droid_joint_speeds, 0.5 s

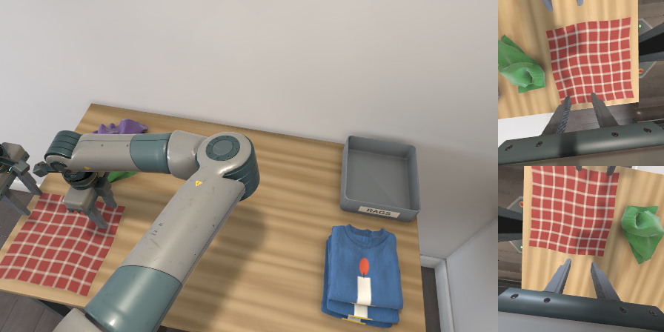R joints 91 23 -102 116 -95 80 3, 498 -50 104, 0 -1 -100, 100 0 0, 49. L joints 85 40 -94 123 82 -86 -6, 494 159 104, 1 0 -100, -100 0 -1, 50. Torso joints 714. Base. Camera 115 -471 961, 57 9 -81, 18 -98 2

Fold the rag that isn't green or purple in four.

[-0.13, -0.12, -0.07, 0.15, -0.19, -0.01, 0.30, 0.62, -0.15, 0.14, -0.08, 0.22, -0.22, 0.05, 0.11, 0.61, 0.000, 0.000, 0.000, 0.000]
